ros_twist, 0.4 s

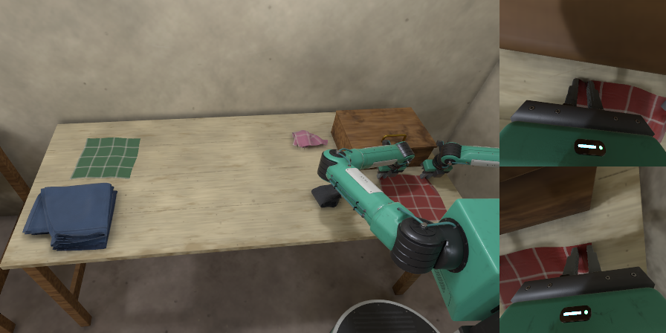R 644 -162 15, 26 0 -96, 1 -100 0, 17. L 646 40 15, 26 1 -97, 6 -100 0, 17. Base. Camera -351 712 1169, 67 -5 -74, -3 -100 3

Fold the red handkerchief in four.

right_twist: {linear: {x: 0.000, y: 0.008, z: 0.000}, angular: {x: -0.01, y: 0.02, z: 0.02}}
right_gripper: {position: 0.010}
left_twist: {linear: {x: 0.001, y: -0.011, z: 0.000}, angular: {x: -0.01, y: 0.00, z: 0.00}}
left_gripper: {position: 0.010}
cmd_vel: {linear: {x: 0.000, y: 0.000}, angular: {z: 0.000}}
